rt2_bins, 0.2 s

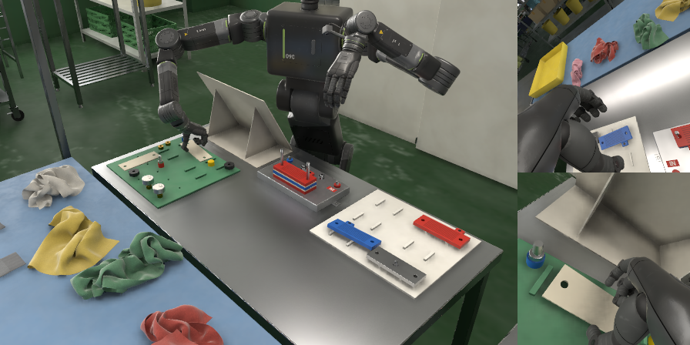R 282 -360 29, -3 -7 -100, -88 47 -1, 40, tips 15 9 117, 15 85 118, 7 43 74, -10 40 66, -22 40 59. L 398 237 387, 0 0 -100, -99 17 0, 68, tips 15 -5 124, 21 -88 126, 4 -89 126, -13 -88 122, -26 -87 110. Base. Camera 1728 621 968, -77 -37 -52, -43 90 -2

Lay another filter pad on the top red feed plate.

0 128 128 121 128 128 128 147 128 128 128 128 128 128 128 128 128 128 128 128 128 128 128 128 128 128 128 128 128 75 128 128 128 128 128 128 128 128 128 128 128 128 128 128 128 128 128 128
